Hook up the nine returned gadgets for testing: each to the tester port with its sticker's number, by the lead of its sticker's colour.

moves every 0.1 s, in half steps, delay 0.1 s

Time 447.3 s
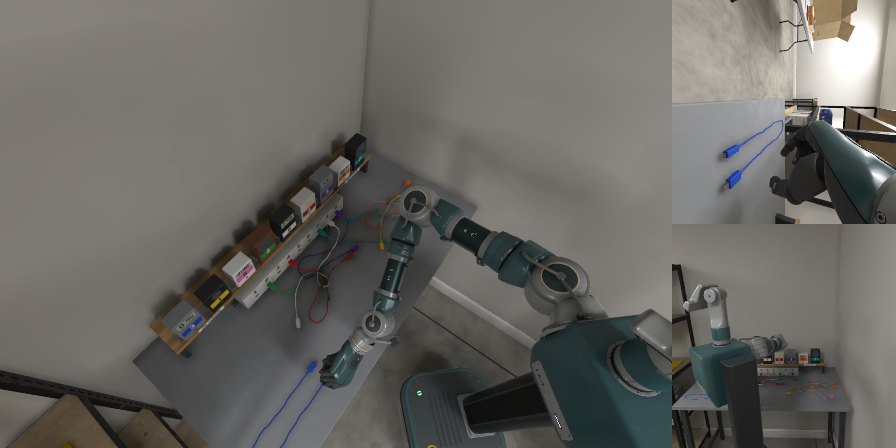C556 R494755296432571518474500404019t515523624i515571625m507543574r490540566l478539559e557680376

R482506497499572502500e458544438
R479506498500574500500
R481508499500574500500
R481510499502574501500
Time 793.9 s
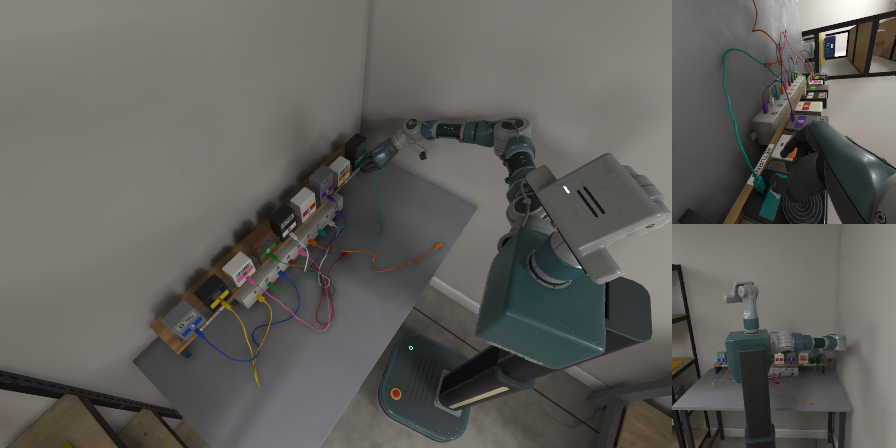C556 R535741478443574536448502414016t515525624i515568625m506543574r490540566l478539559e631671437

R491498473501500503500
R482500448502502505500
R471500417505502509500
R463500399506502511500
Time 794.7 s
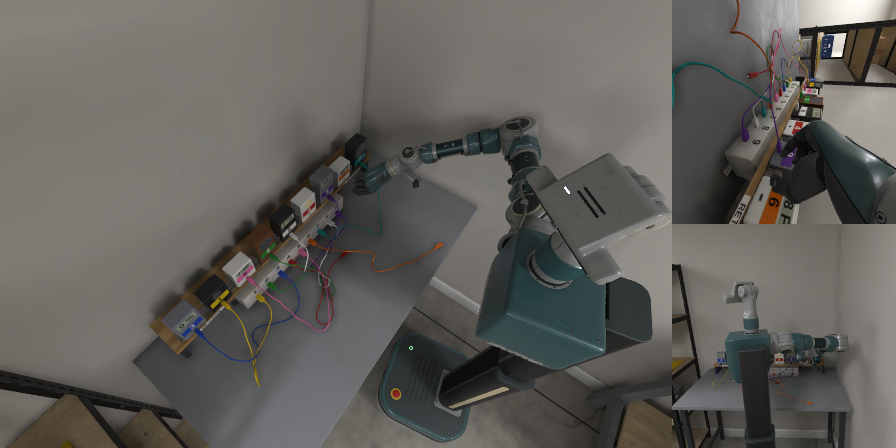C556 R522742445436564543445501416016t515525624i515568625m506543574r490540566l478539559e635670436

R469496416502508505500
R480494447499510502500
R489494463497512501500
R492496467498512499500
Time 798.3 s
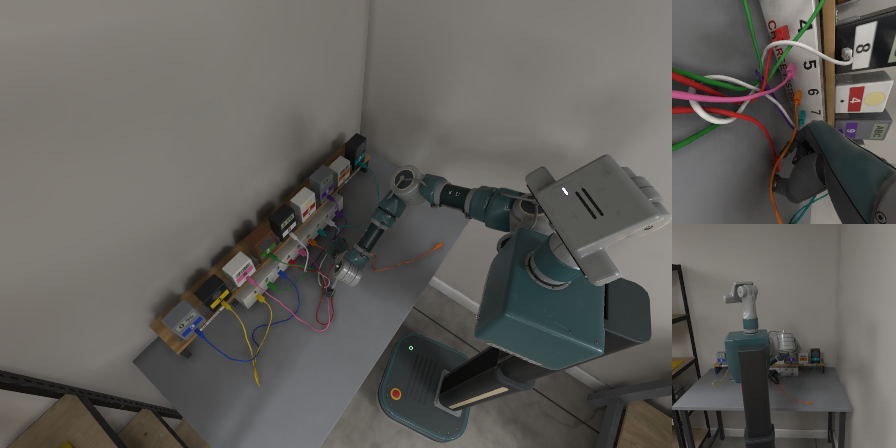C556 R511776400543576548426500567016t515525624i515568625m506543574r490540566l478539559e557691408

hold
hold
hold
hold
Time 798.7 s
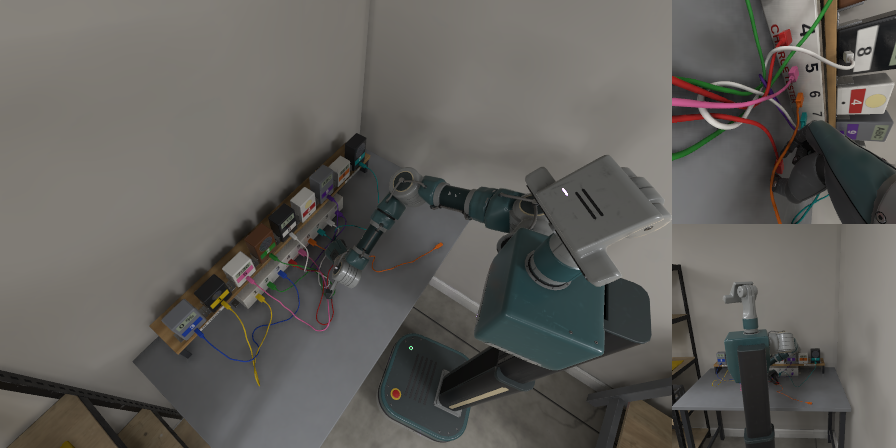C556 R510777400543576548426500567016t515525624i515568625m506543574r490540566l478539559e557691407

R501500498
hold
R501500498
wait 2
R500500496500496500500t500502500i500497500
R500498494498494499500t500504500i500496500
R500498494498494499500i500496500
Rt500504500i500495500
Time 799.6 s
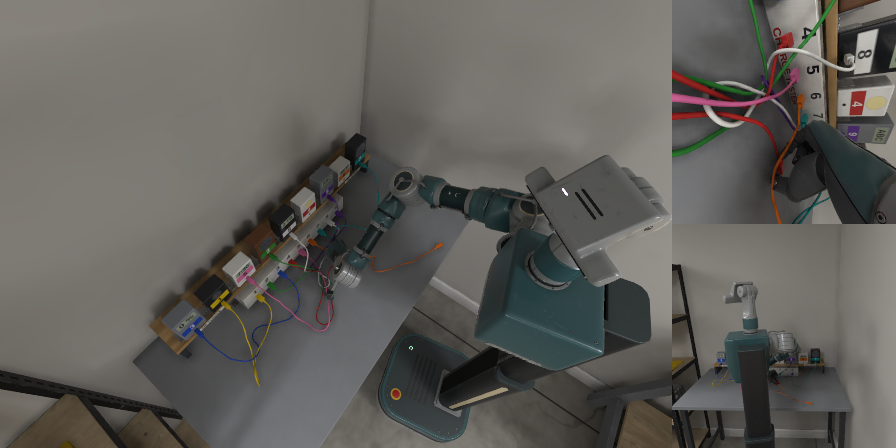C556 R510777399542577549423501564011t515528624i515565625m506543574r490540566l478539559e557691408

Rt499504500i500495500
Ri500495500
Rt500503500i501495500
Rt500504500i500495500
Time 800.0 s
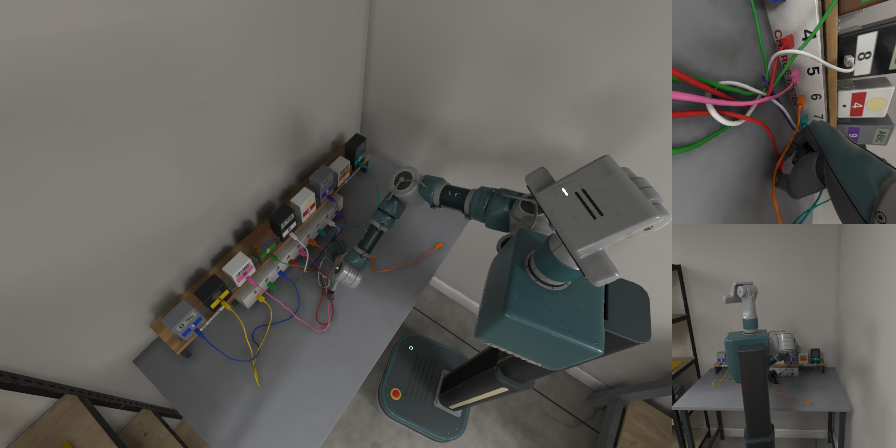C556 R510777399542577549423501564004t515532624i516559626m506543574r490540566l478539559e557691408

Ri500495500
Ri501496499
Rt501511497i502488496m500500498r500500498l501500499
Rt502518494i503482493m500500497r500500497l501500497
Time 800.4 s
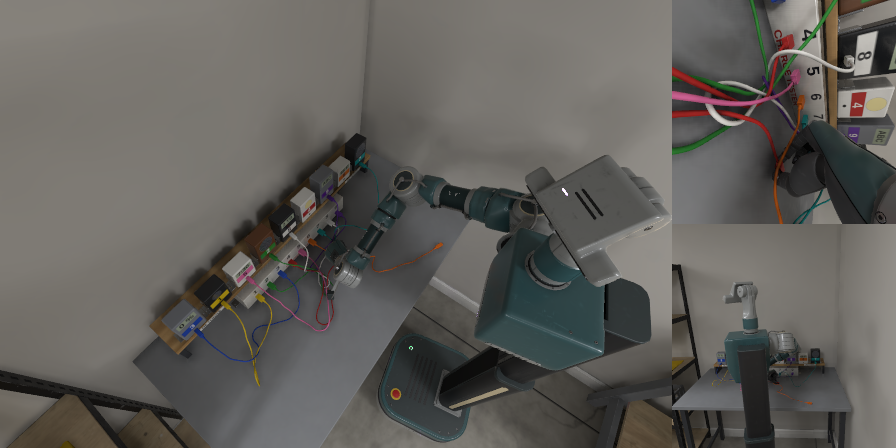C556 R510777399542577549423501564002t515533625i516557626m506543574r490540565l479539559e557691408

Rt502520493i503481492m500500497
Rm500500497r500500497l501500497
R503496499t503521492i504479491m500500497r500500497
R510488506t503523491i504477490m500500497l501501498
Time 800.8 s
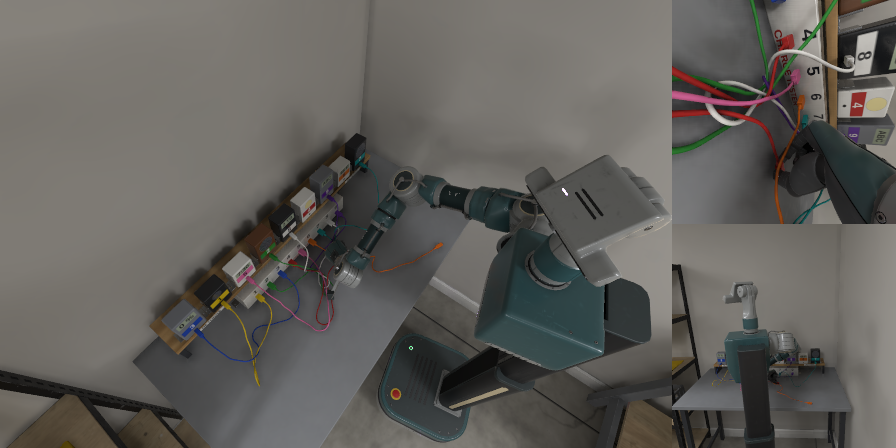C556 R510777399542577549423501564001t514534624i516556626m506544570r491540561l479539556e558691408

R519478516502496501500m500500497r500500497l500500498
R527460524502490501500m500500497l500500498
R528444526502480501500m500500497r499501497l500500498
R519434523500468500500i502476489m500500497l500501498e536440555
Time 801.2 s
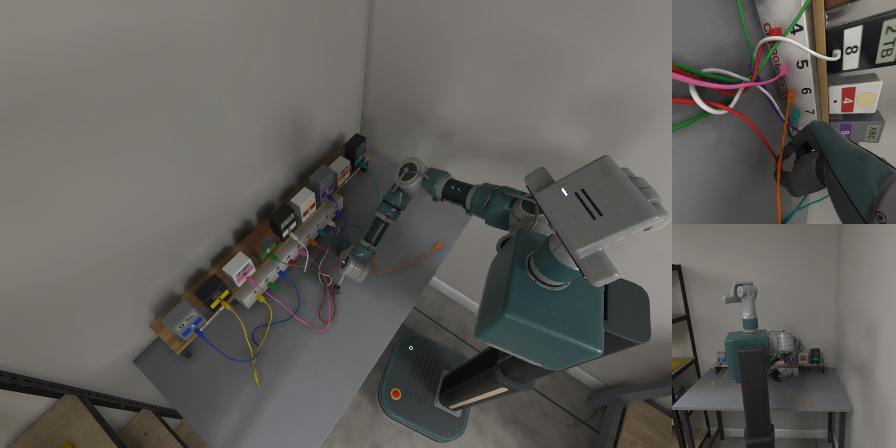C556 R515769404537577552418500558000t513535624i518556626m507544566r490540558l479539553e563685416

R510434513500456500500e539432554
R499438504499448502500m500501498r500501499l500501499e538436545
R492446499499444502500e543440543
R486450499498442499500e545444537
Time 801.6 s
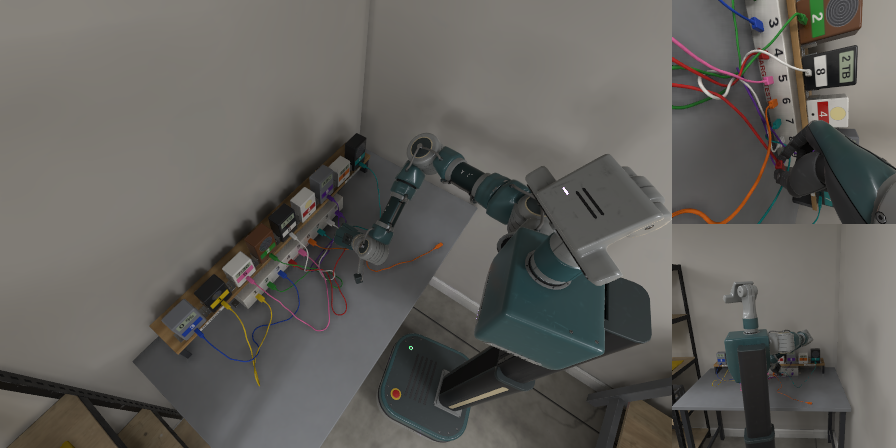C556 R514756407516577561403500525000t513535624i517556626m507544563r490541557l478541552e571671426

R484454498498442499500r500501499l500501499e560456539
R478458500500444500500e568474536
R473466504504444501500
R462478509506444502500e554490521
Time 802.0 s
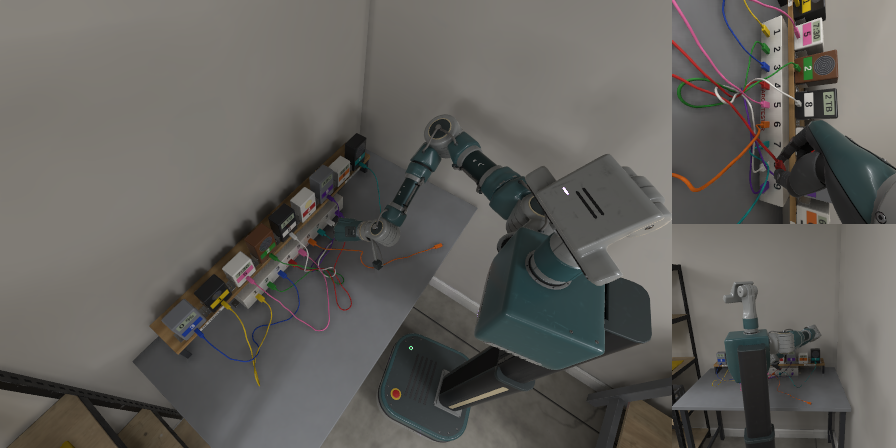C556 R508748407490577563401500483000t513535624i517556626m507545563r490542556l478542551e583664433

R456488513509442504500
R452494517511444504500
R450498519510444506500
R450498519510446508500
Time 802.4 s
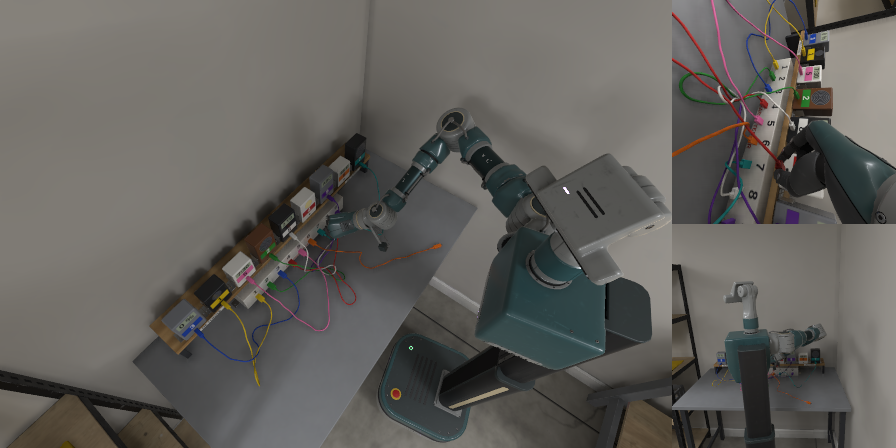C556 R497746410462572558417500445000t513535624i517556626m507545563r490542556l478542551e590662436

R454500518510450508500
R464500516506460507500
R475500509504472506500
R488500504501486503500
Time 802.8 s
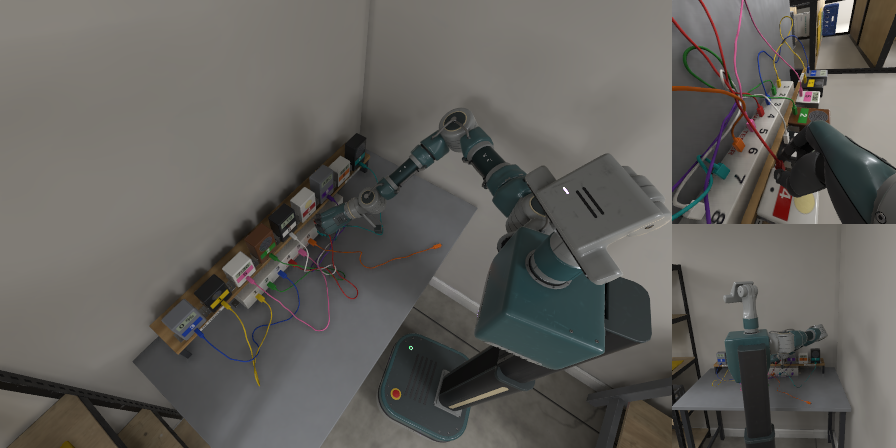C556 R488746413443567547437500422000t513535624i517556626m507545563r490542556l478542551e591664436

hold
hold
hold
R503506508501506498500
R507516520499512497500t504521492i503477490r500501500
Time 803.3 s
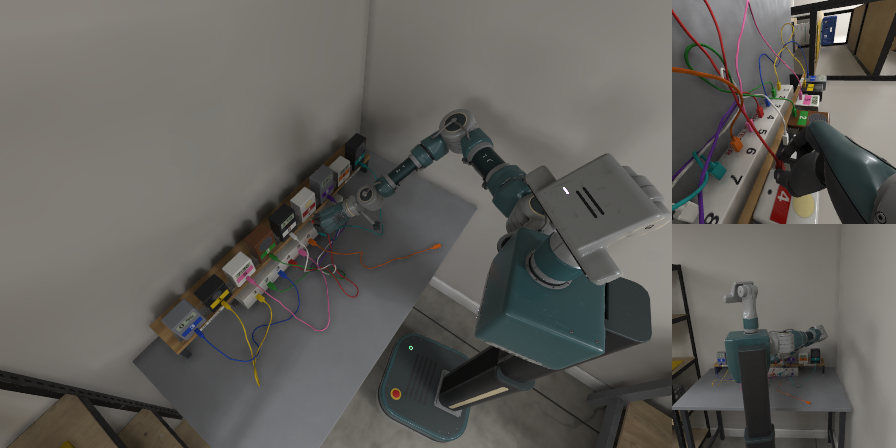C556 R488746414442567546438500421000t513535624i517556626m507545563r490542556l478542551e591664436

R502520527497516497500
R497518529497514497500t504520493i503478491
R492508520499508497500
R493502512i503479491
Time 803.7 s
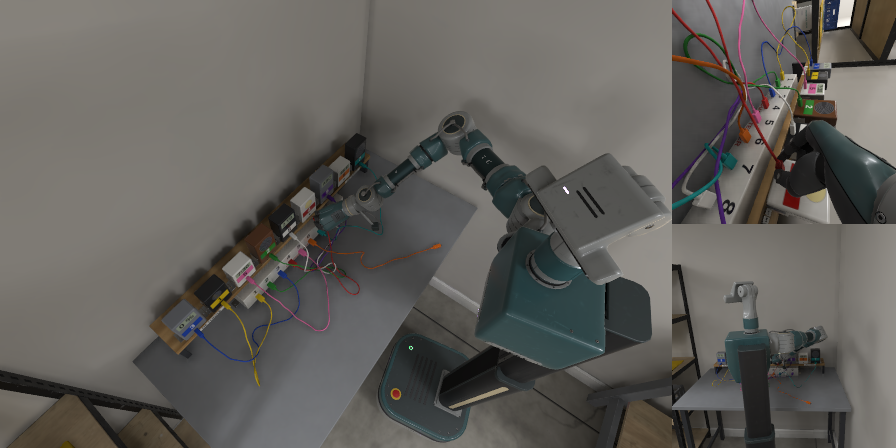C556 R488750420448569550431501428001t513535624i516557626m507545563r490543556l478542551e590666436

Rt503520493
hold
hold
hold
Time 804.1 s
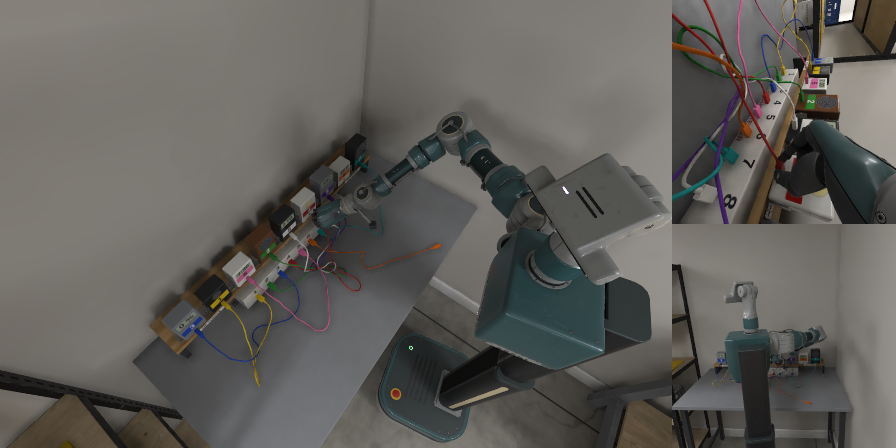C556 R487750421449570551430501428001t513535624i516556626m507545563r490543556l478542551e590666435

R495498496500498500500
R493498497500494500500
R492498499500494500500
R496498500
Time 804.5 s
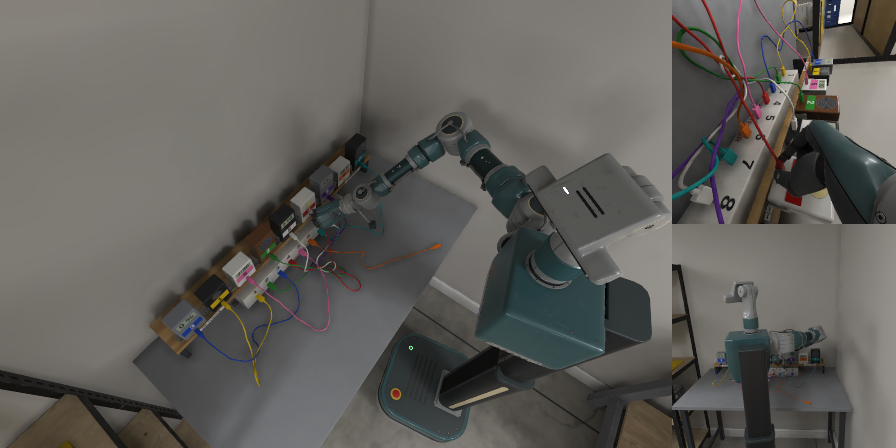C556 R486751421448570549432501427001t513535624i516556626m507545563r490543556l478542551e589666435

R499498502
R500498504t502519493
R502500505
R503500503
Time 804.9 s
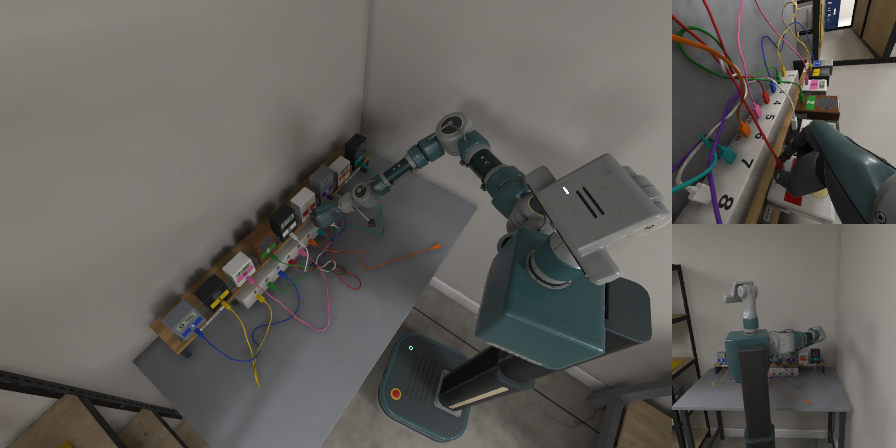C556 R486751422447570549432501426001t513535624i516556626m507545563r490543556l478542551e589666435

R500500500
R497500497
R496500494
R496498494
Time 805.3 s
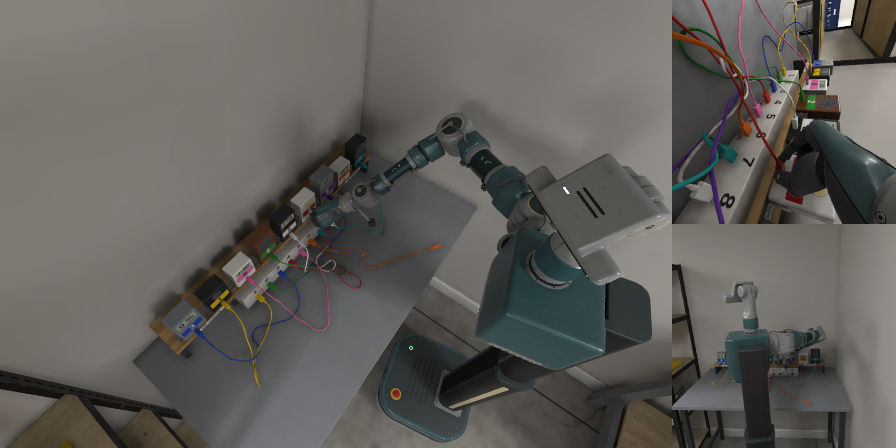C556 R486751422447570549432501426001t513535624i516556626m507545563r490543556l478542551e589667435

R497498497
R500500500503498499500
R503500503
R502498505
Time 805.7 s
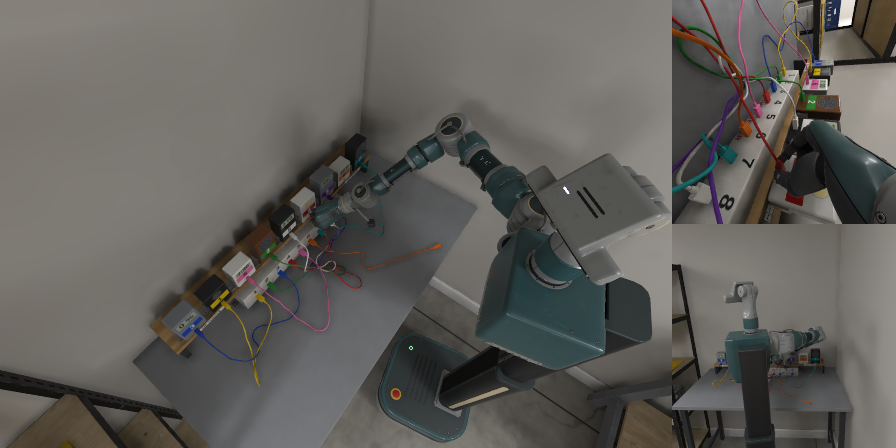C556 R485751422447569549433502426001t513535624i516556626m507545563r490543556l478542551e589666435

R499498502
R496496500
hold
hold
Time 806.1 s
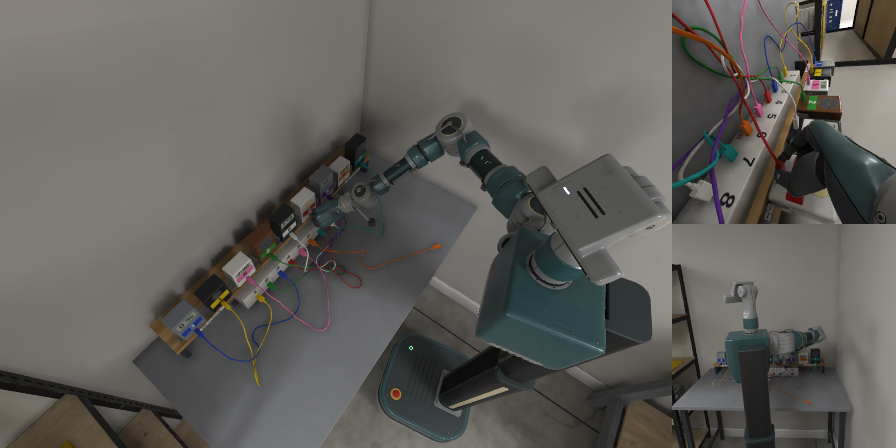C556 R485751422447570549433502426001t513535624i516556626m507545563r490543556l478542551e589666435

hold
R497498503501498498500t502528488i505471485
R495498507503496499500t503532485i506467481
R492496510500496500500t503533485
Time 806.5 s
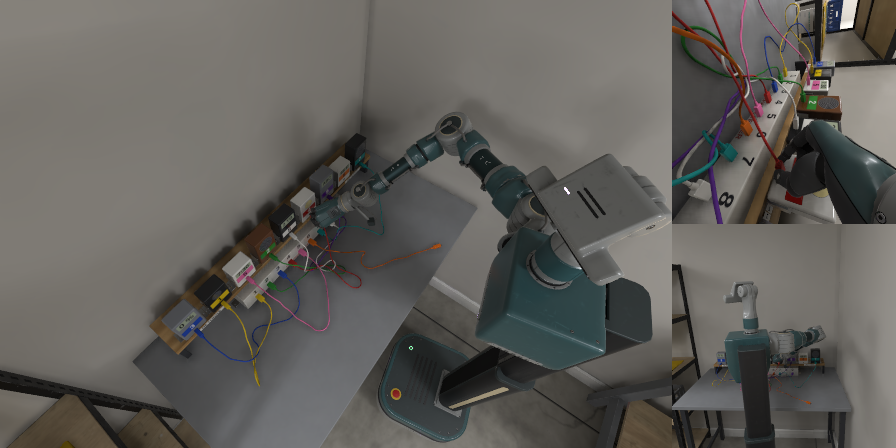C556 R485751423447570548434503425000t513535624i517556626m507545563r490543556l478542551e588666435

R494494510497498503500t504533485
R492494510499498502500
R493500508511496494500
R490500509516496491500
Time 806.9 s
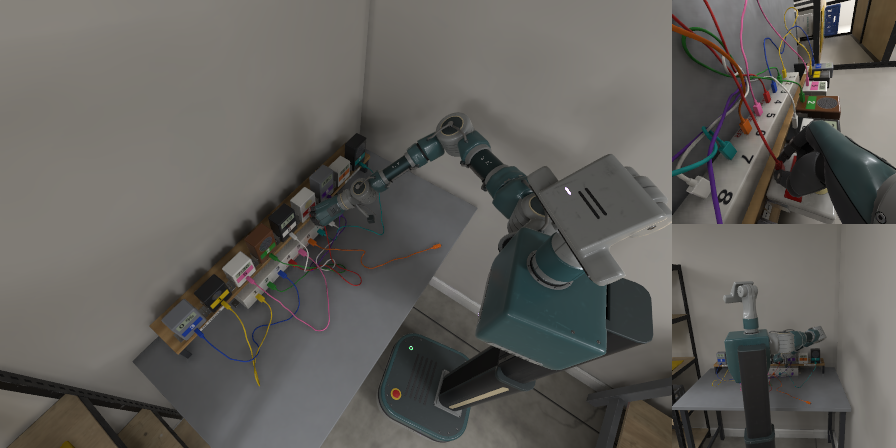C556 R485751424447570548437504423000t512535624i517555626m507545563r490543556l478542551e587664435

R487494510511500494500
R489494511500500500500
R490498513487500510500
R493498517486502514500
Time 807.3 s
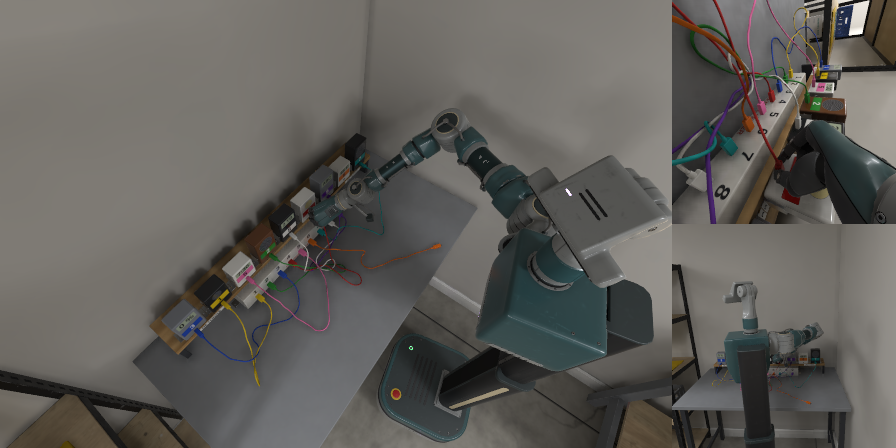C556 R484751424446570547437504422000t513534624i517555625m507545563r490543556l478542551e586665434

R493494517
R490494513504500500500
R488498513514500493500
R488498513514502493500
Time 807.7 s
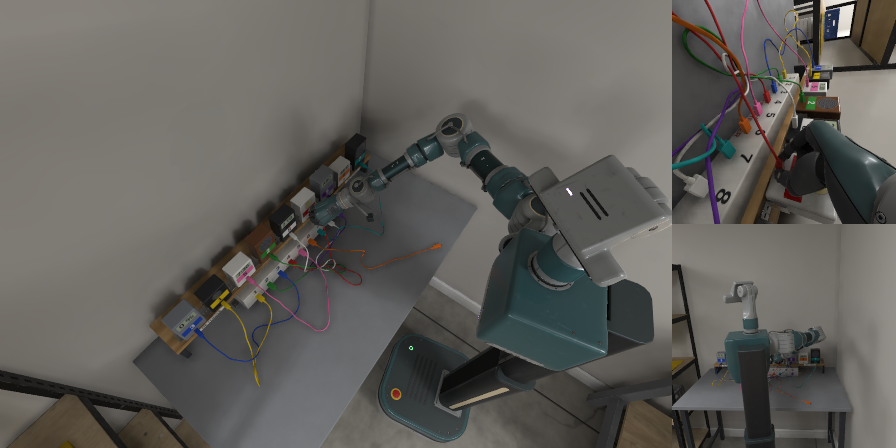C556 R484751424446570547438504422000t513536624i517556626m507545563r490543556l478542551e586665435

R488496514504502500500
R489496517499502504500
Rt505532485
hold
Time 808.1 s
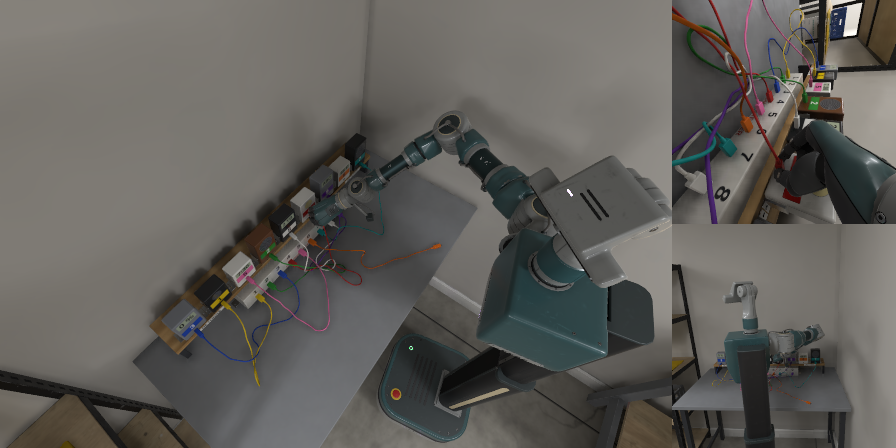C556 R484751424447570547438505422000t514536624i517556626m507545563r490543556l478542551e586664434

hold
R498500499499502502500
R500500500499506504500
R501500498
R501498496501504503500
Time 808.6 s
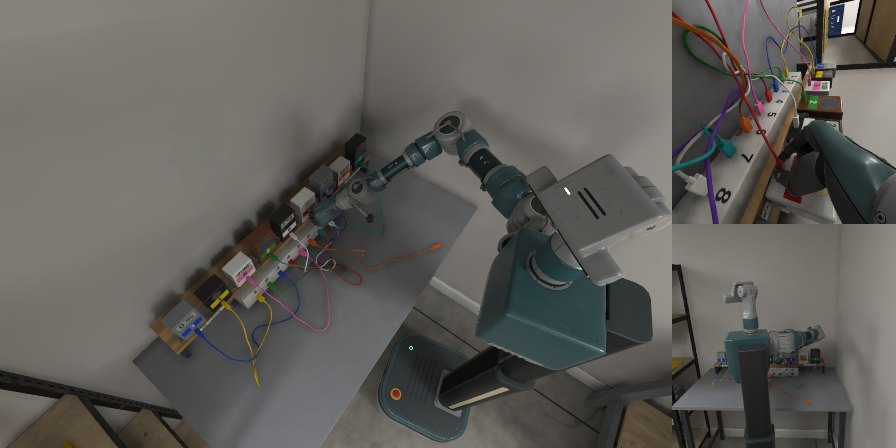C556 R484751424447570548436503424000t512536624i517556626m507545563r490543556l478542551e587665435

R501498496
hold
R501498496500500500500t508532485
hold
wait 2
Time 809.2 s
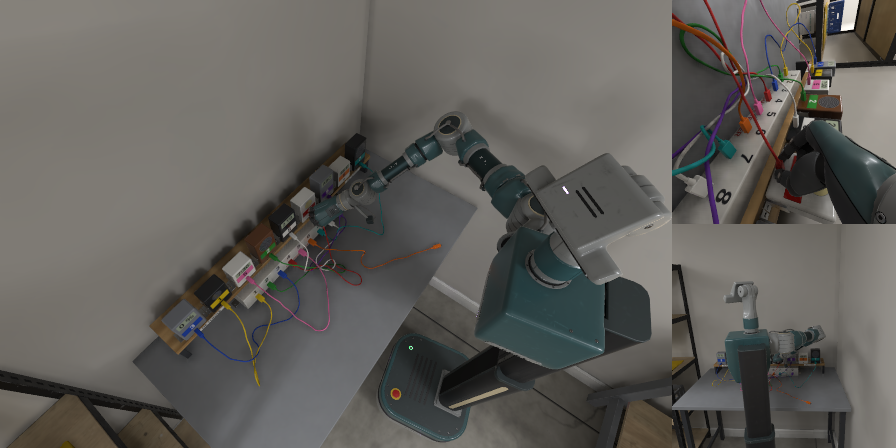C556 R484751424447570548435503424000t512535624i517556626m507545563r490543556l478542551e588665435

hold
R502500494
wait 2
Rt504517494i502482493
Rt501500500i500499500
Rt500499500i500501500
R501498496t501499500i501501500
Rt501499500i500502500
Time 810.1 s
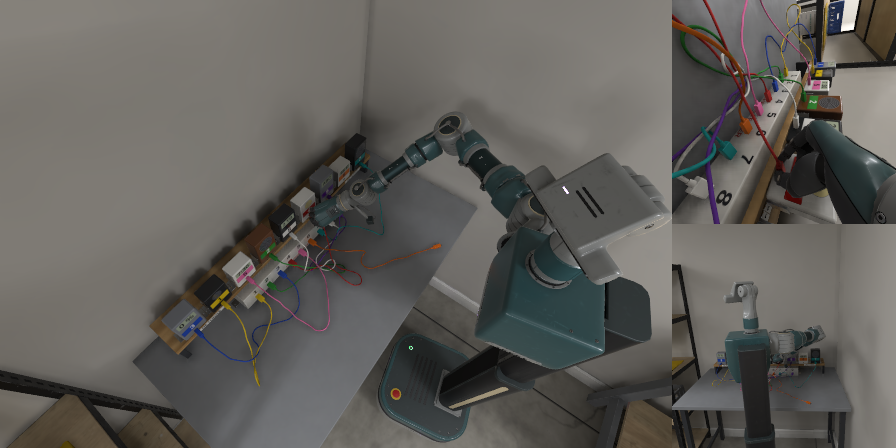C556 R484751423447570548435503424004t511532624i517558626m507545563r490543556l478542551e588665435

Rt501499500i500503500
Rt502493500i499508500m500500502r500498503l500499503
Rt503490500i499509500m500499507r500497504
Rt503494500i499507499m500500505r500500505l501498506
Rt502499500m500500503r500499503l501499503
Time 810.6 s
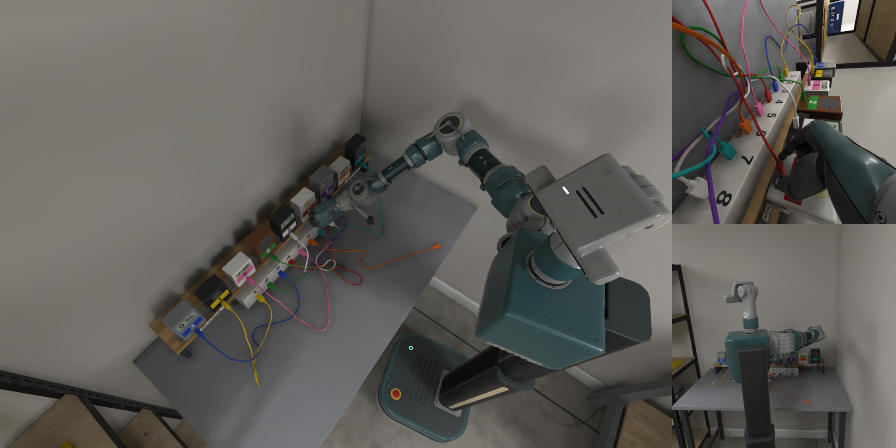C556 R484751423447570548435503424015t514525624i516566626m507544568r490541559l478541553e588665435

Rm500500502l500500502
Rr500500502l500500502
Rm500500502r500500502
Rm500500502
Rm500500502r500500502l500500502
Rm500500502
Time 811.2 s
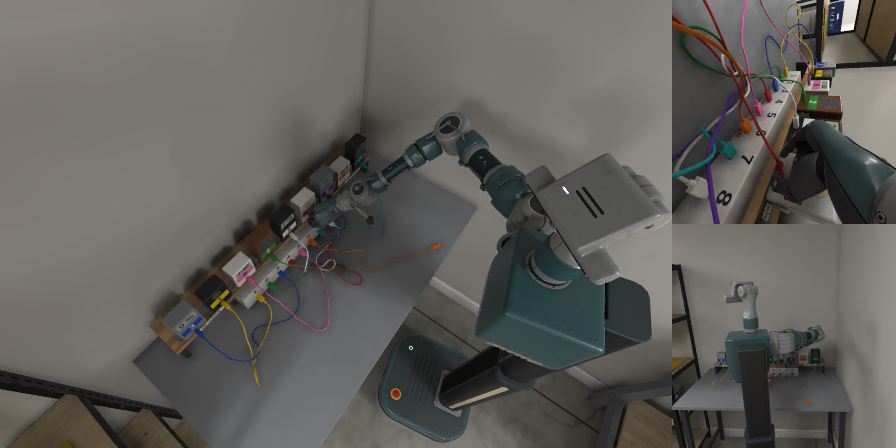C556 R484751423447570548435503424016t515525624i516568625m507544572r490541564l478539558e588665435

R504488491m500500502r500500502
R507470477
R510460465
R511466457
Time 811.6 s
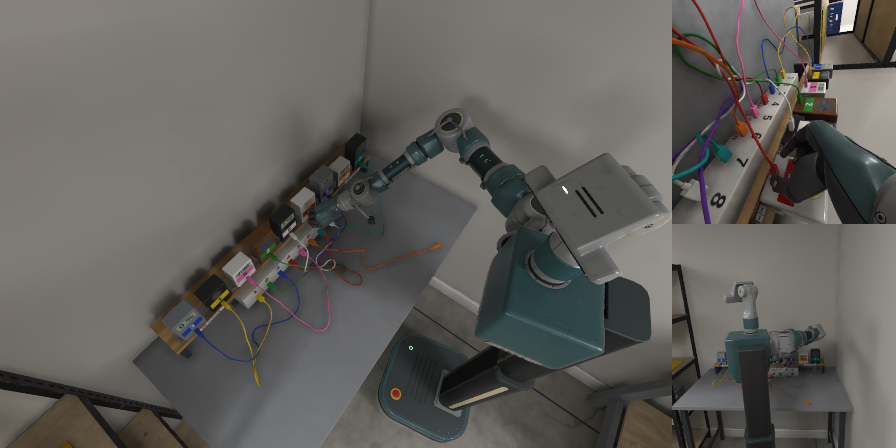C556 R485746420447570548435503424016t515525624i516568625m507544573r490541566l478540559e588661435

R507478462
R502490479
hold
R501498498
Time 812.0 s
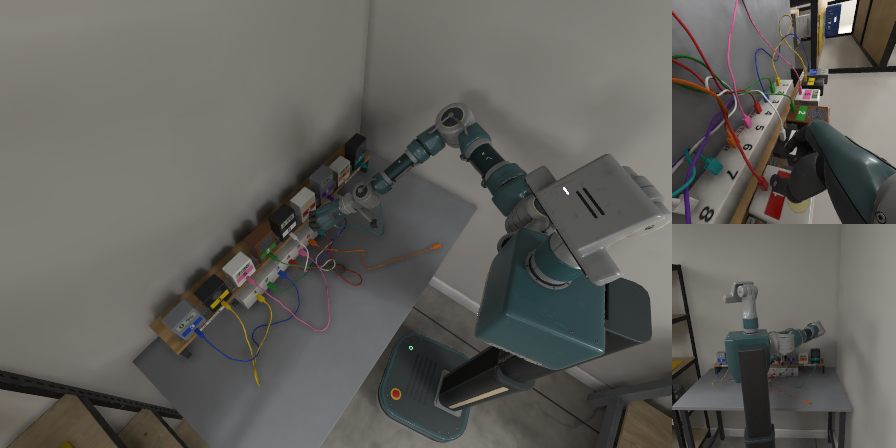C556 R486744415447570548435503424016t515525624i516568625m507544574r490541566l478540559e587658435

hold
R511498489
R527498476
R550498460499500502500
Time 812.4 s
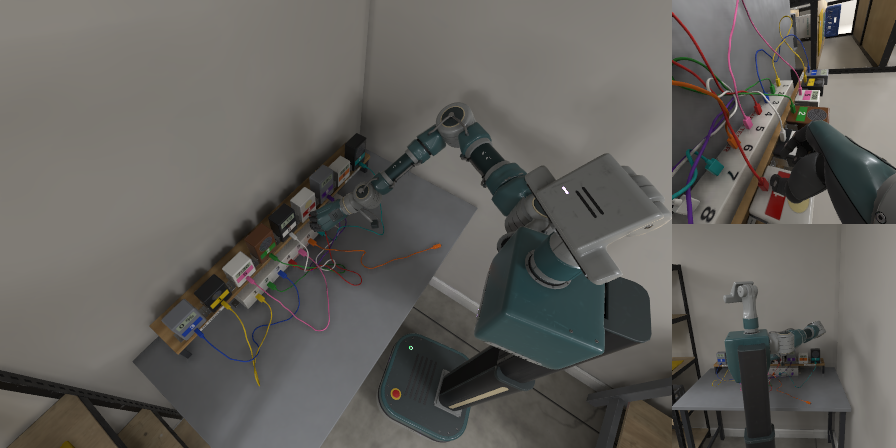C556 R488743413447570548435503424016t515525624i516568625m507544574r490541566l478540559e589658436

R572498443497500501500e545510511
R581498438497500501500e547506512
R573498441
R552500456499500502500
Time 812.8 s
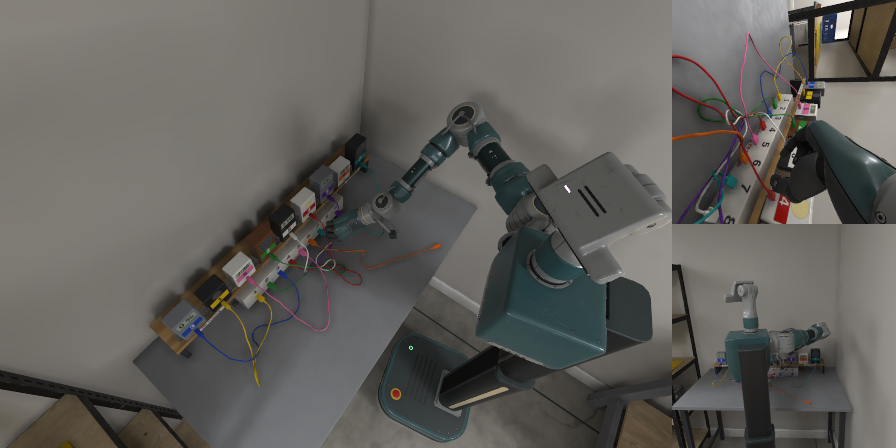C556 R504743401446570547435501424016t515525624i516568625m507544574r490541566l478540559e598660438

R522498478
hold
R499500497
hold
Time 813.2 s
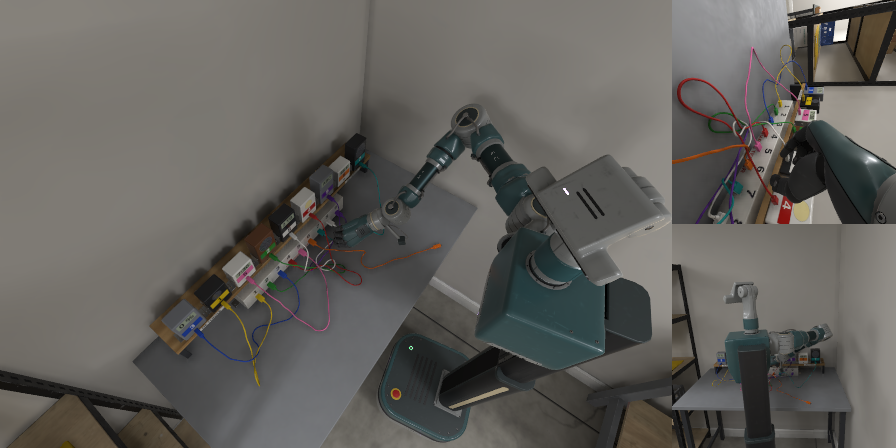C556 R506743399446570547435500424016t515525624i516568625m507544574r490541566l478540559e599661438

B501501497
B503506486
B507512471
B511518455
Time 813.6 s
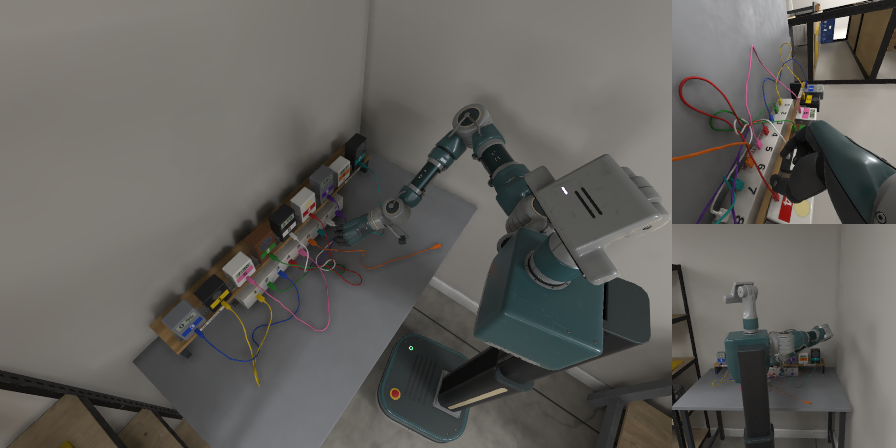C556 R508743402448570549432500427016t515525624i516568625m507544574r490541566l478540559e602661437

B515522444
B517526435
B518528429
B519528427
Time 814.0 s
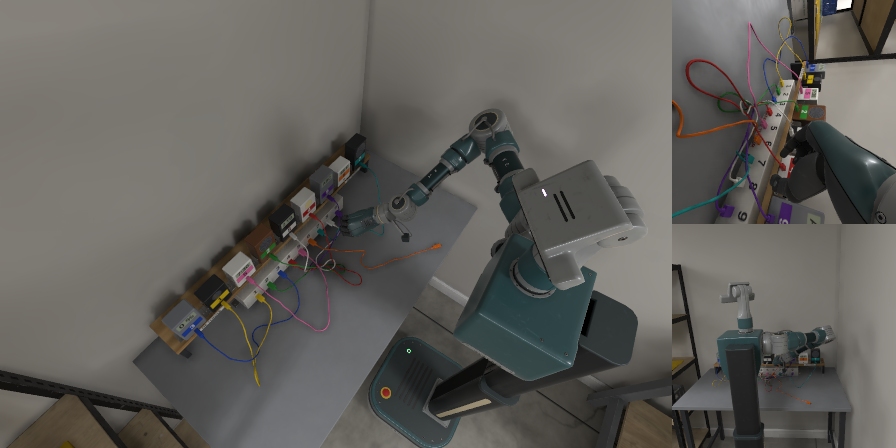C556 R515743412458570558419500441016t515525624i516568625m507544574r490541566l478540559e615661430

B519527428
B518525433
B515523441
B512519453
